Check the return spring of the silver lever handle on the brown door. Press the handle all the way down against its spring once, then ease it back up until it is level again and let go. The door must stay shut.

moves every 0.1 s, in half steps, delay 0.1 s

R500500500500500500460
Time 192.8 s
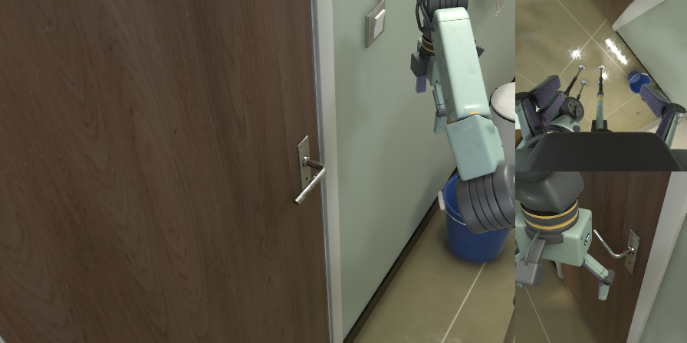C544 R567706503500600500482500598120e574690425

R493506496505498504460
R484516489514492508460
R472526480525486513460
R464534473535484518460
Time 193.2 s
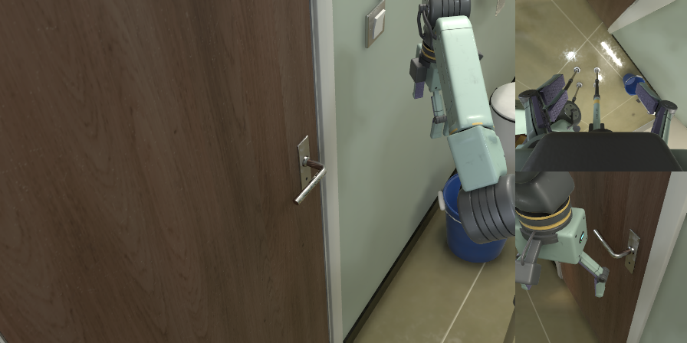C544 R565708502496600507479492597106e574692422

R454542471540480521460e529594417
R448546469544478522467e558596410
R446546469545476525500e574604411
R444544468545476525500e566620427
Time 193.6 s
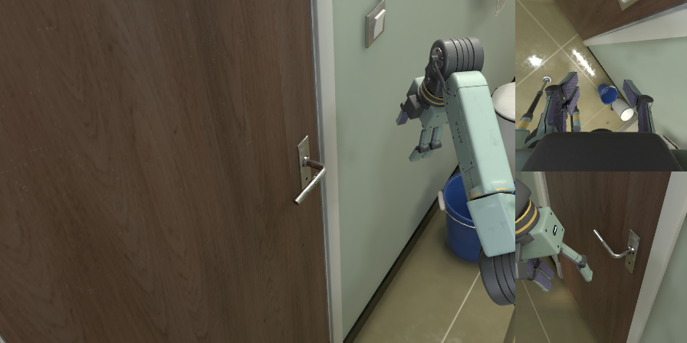C544 R555717496478592534469461586070e581711405

R444544470545476525500
R443544472545478525500
R443544474545478525500
R439542475545476525500
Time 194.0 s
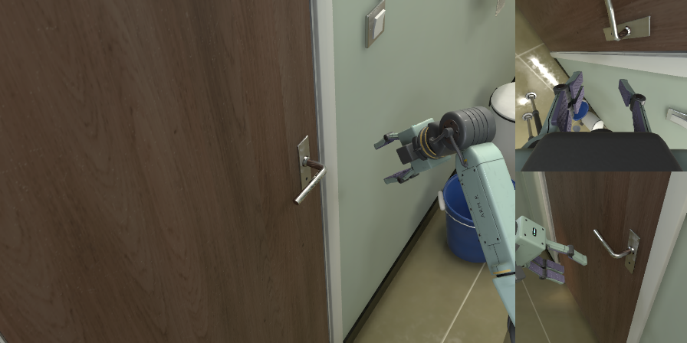C544 R543727490455570555466429562060e594739392

R436542476545476525500
R437540479545476525500
R436540482545476525500
R433538486544478522500
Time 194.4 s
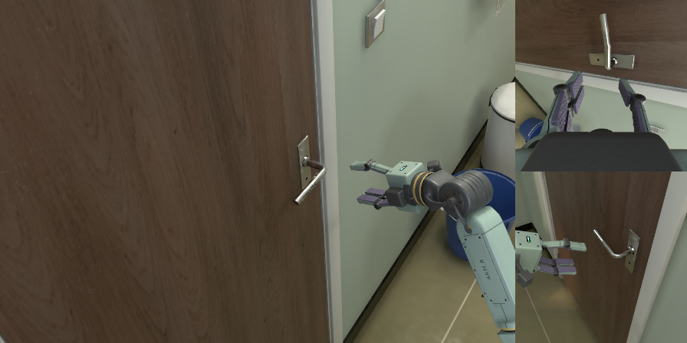C544 R530735485435539565473408529060e604774395

R432534490542478522500
R438530493538480521500
R453524497531484517500
R465518501523486513500
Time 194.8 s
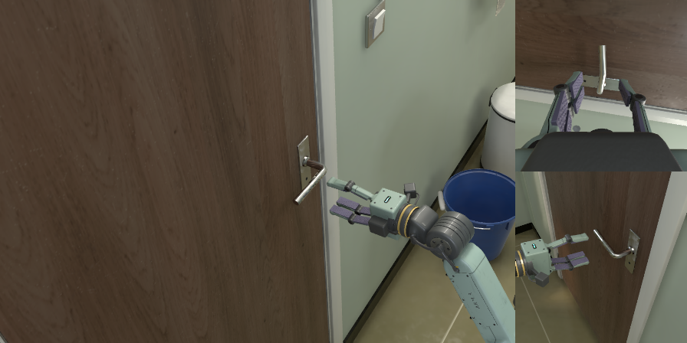C544 R517742483421509561487401497060e611805414

R479512502513490506500
R491506504506496502500
hold
hold
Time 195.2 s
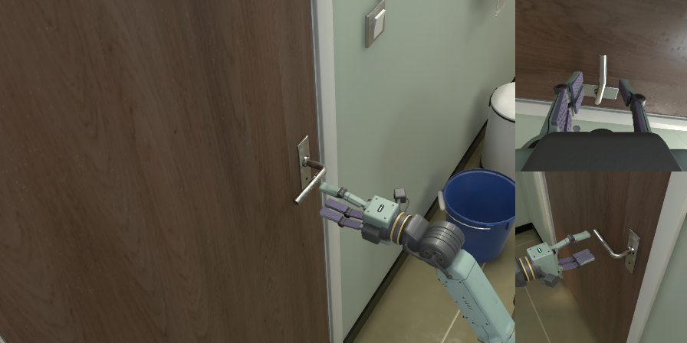C544 R513743483418500557492401488060e613816426

R496500501
R477498508
R455498519
R447498527
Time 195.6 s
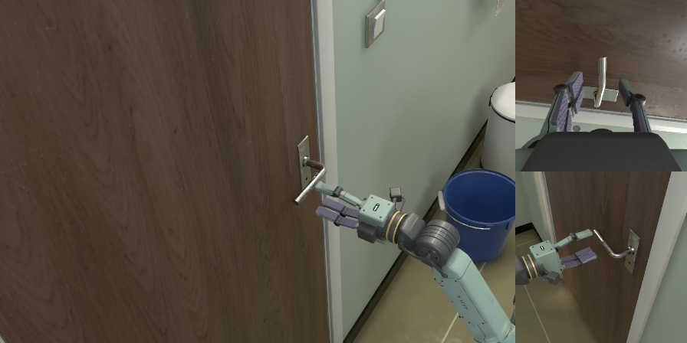C544 R510743484418500557492401488060e611815425

R449498527498500501500
R461498522
R472500517
R487500509
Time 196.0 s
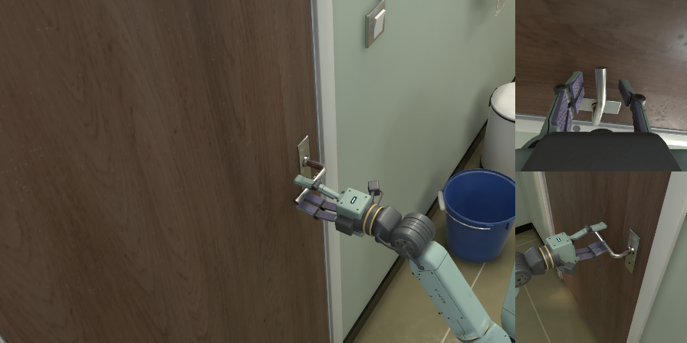C544 R500743490418500558492401489060e601811423

hold
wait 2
R500500500500500500460
R500500500500500500460
R500500500500500500460
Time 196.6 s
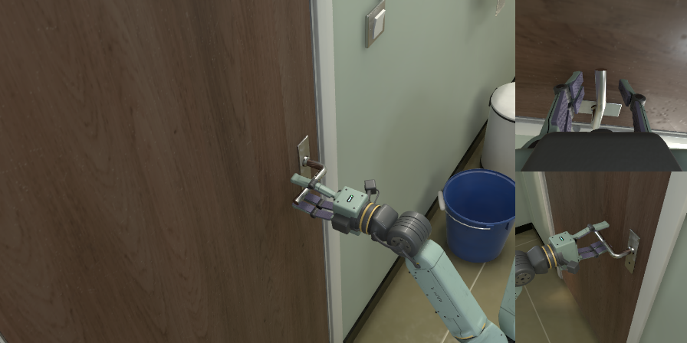C544 R499743490418500557492401489060e600811423

R500500500500500500460
R500500500500500500460
R500500500500500500461
hold
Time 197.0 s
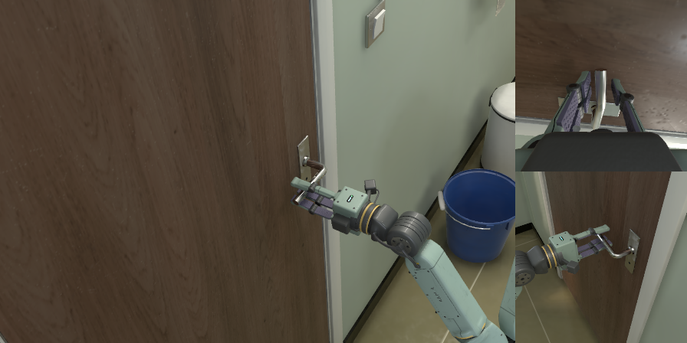C544 R499743490418500557492401489030e600811423

hold
hold
hold
hold
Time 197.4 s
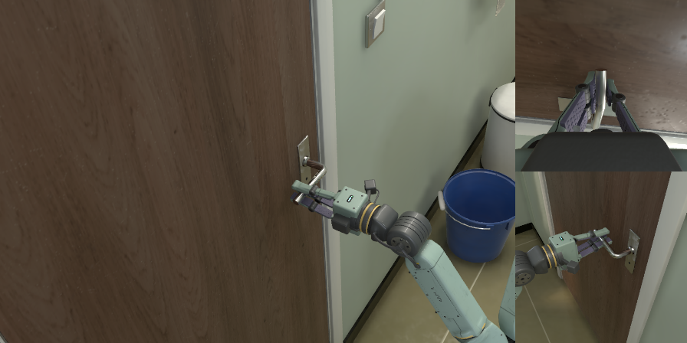C544 R499743490418500557492401489015e600811423

hold
R499504502502500499500
R498510501510500492500
R496518505520500487500
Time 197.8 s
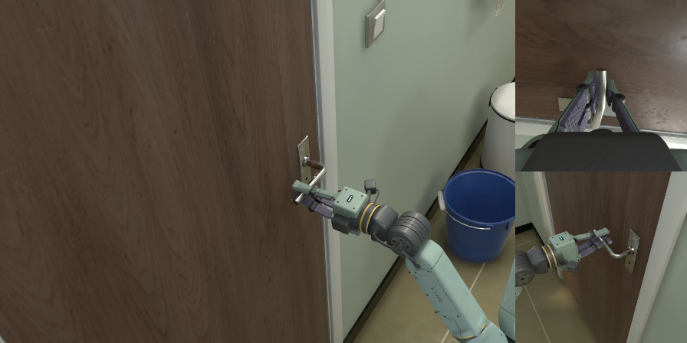C544 R499743490418500557492401488014e600811424

R493526509528500481500
R495530511531500477500
R496532513534500474500
R496532515534500474500
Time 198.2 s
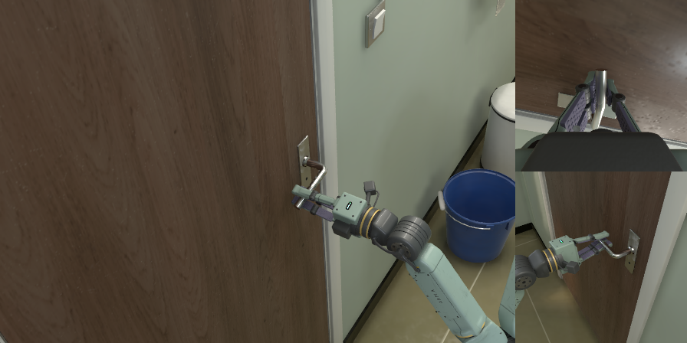C544 R499747490418499557482406473014e602816430

R498530516534502474500
R499530518537502473500
R500530521537502473500
R502528521535502472500
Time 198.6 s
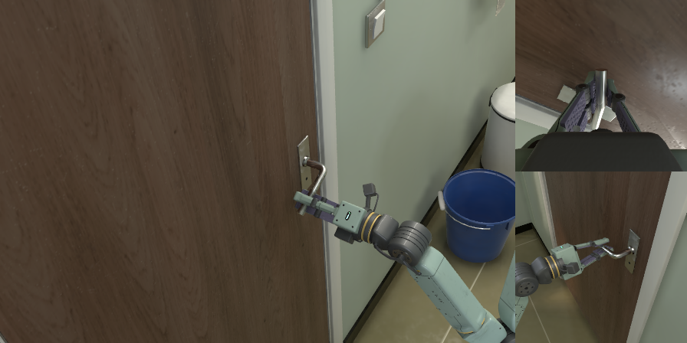C544 R500752492418499557468418453014e605822439

R502524521532502476500
R502520521529502479500
R500516521524502482500
R499512518519502484500
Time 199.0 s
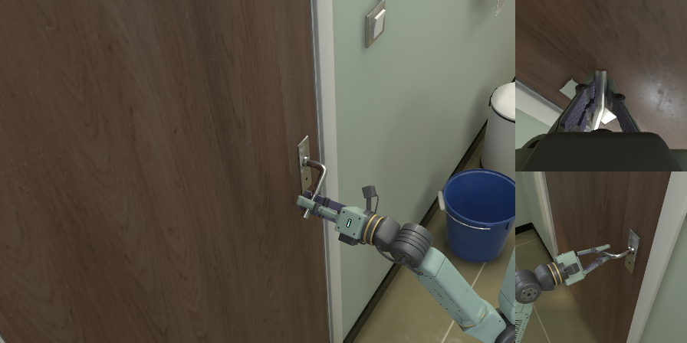C544 R501756494418499557458434438014e608827449

hold
hold
R496508513501504496500
R493504509494504500500
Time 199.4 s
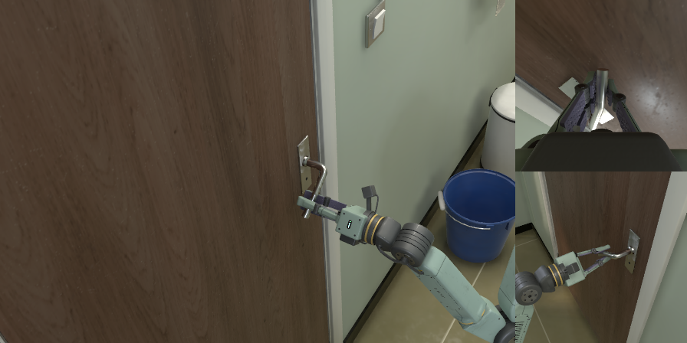C544 R502756494417499556457438435016e608827450

R490496506488504507500
R487490501483502510500
R487488501480502511500
R487488501482502512500
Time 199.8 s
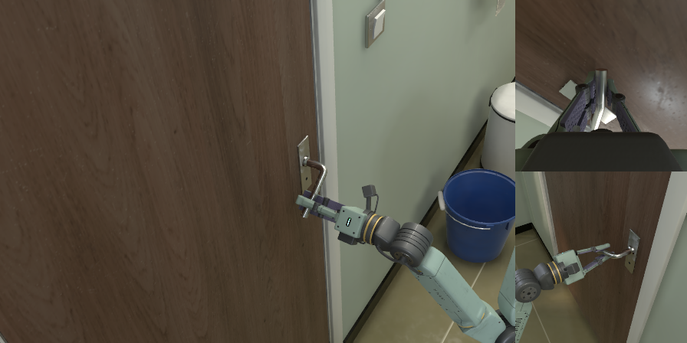C544 R501755493418500557461428443015e607825445

R487486501480502513500
R487486501480502513500
R489486501480502513500
R489486503480502513500
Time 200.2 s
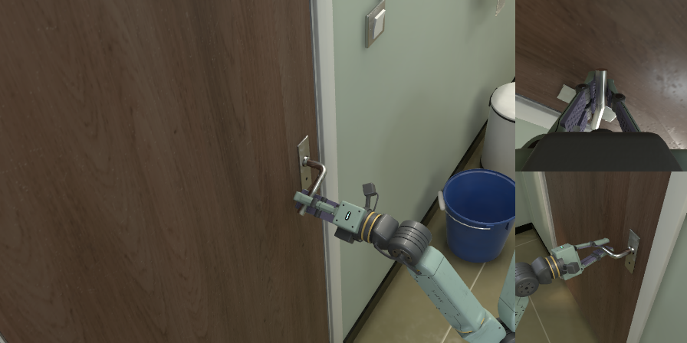C544 R500751492418500557470415456014e604821437

R489486503480502513500
R489484503480502513500
R491484504479502515500
R493484504480500513500
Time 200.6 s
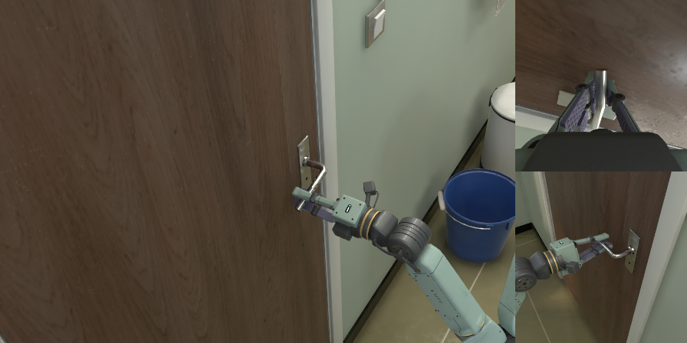C544 R499747491418500557480406471014e602817431

R495486503482500512500e490476470
R495490503485500510500
R498492501487500509500
R498496501490500506500
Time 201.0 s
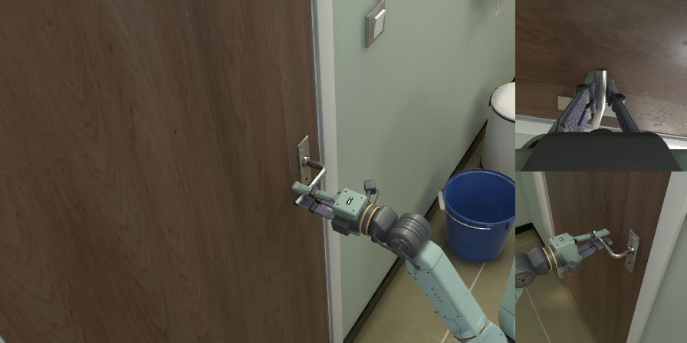C544 R499743490418500557490402485014e600812425

hold
R498500501
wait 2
R499500502498500501540
R500500500498500501540
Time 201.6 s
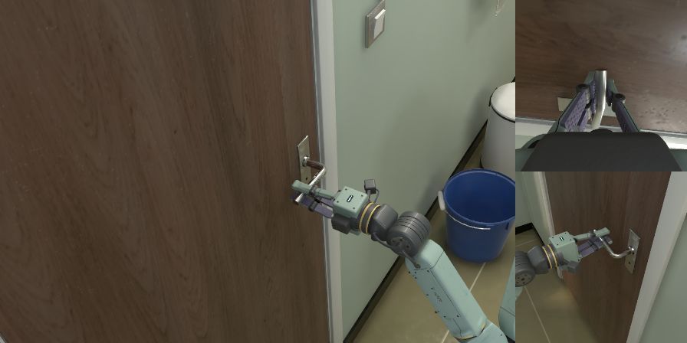C544 R499743490418500557492401488014e600811423

R502500499498500501540
R505500495498500501540
R520500487500502500540
R538500473500504500540
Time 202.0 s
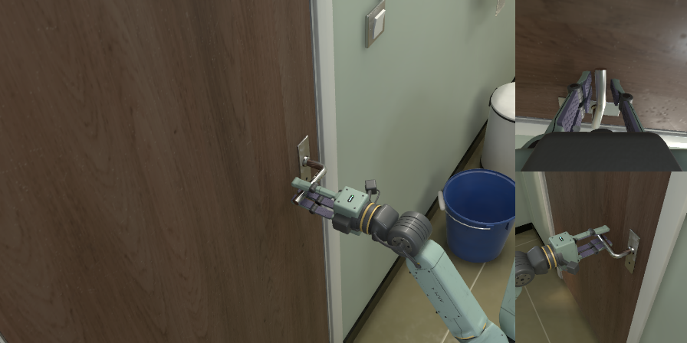C544 R499743490418500557493401489037e600811423

R560500456500508500540
R575500446500512500540
R582498442500514500540
R579498447500514500540
